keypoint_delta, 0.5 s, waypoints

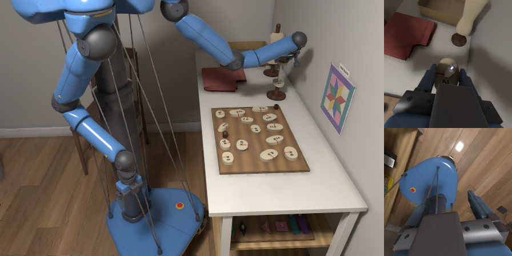R -277 992 869, 0 100 0, -70 0 -71, 94. L 465 659 1536, -7 71 70, 99 0 11, 56. Base. Camera 1683, -1 58 81, 100 3 0

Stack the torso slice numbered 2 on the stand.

R500500500 L500593500495500500504500501 B500500500
